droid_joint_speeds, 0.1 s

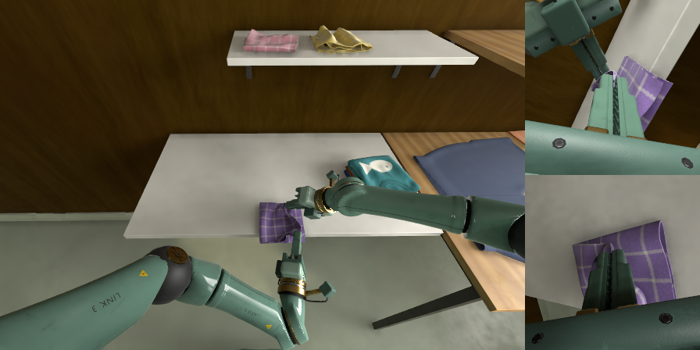R joints 68 41 -93 95 67 -31 -102, 524 -89 796, 37 57 -73, 0 -79 -62, 2. L joints 52 -9 -126 72 1 -118 -95, 421 -99 792, 98 -20 0, -4 -23 -97, 3. Torso joints 313. Base. Head 0 48. Camera 155 0 1347, 67 0 -74, 0 -100 0

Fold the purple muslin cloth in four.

[-0.01, 0.01, -0.04, -0.09, 0.12, 0.15, -0.19, 1.00, -0.07, -0.05, 0.01, -0.17, -0.16, 0.22, -0.35, 1.00, 0.003, 0.000, 0.000, 0.00, 0.00, 0.00]
